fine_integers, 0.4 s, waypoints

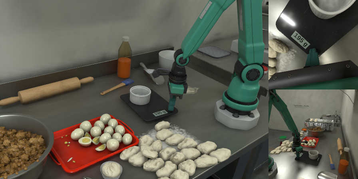R 269 35 31, 5 1 -100, 12 -99 0, 0. Camera 325 1003 619, 9 -87 -48, -99 -14 7
26870,3509,3109,-31316,-1899,-748,0

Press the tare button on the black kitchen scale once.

26867,3510,4149,-31330,-1899,-764,0
